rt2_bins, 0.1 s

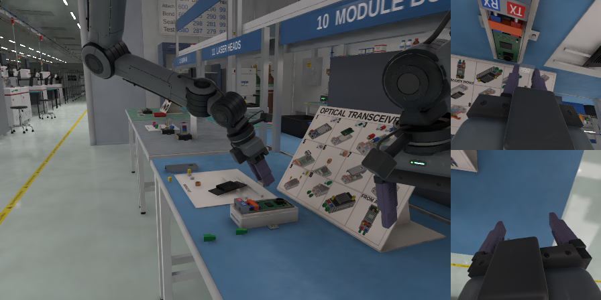R 257 -260 146, 26 -3 -97, 3 -100 4, 94. L 369 176 90, 47 -13 -87, 26 97 0, 29. Base. Camera -209 -427 341, 58 78 -21, 80 -60 0

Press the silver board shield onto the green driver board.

0 128 128 128 128 128 128 0 123 117 126 127 127 125 216 128 128 128
